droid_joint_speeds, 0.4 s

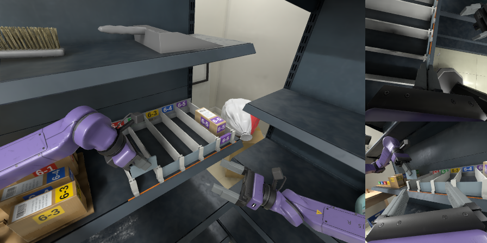R joints 90 76 64 122 56 -40 38, 472 -119 967, 40 90 15, 91 -41 0, 94. L joints 95 58 103 118 72 88 -20, 483 116 1008, 28 -42 -86, -83 -55 0, 7. Torso joints 666. Base. Head 0 34. Camera 138 0 1400, 82 0 -57, 0 -100 0

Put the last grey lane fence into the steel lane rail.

[0.00, 0.00, 0.00, 0.00, 0.00, 0.00, 0.00, 0.00, -0.04, 0.01, -0.02, 0.01, -0.02, -0.05, 0.01, 1.00, 0.000, 0.000, 0.000, 0.000, 0.00, 0.00]
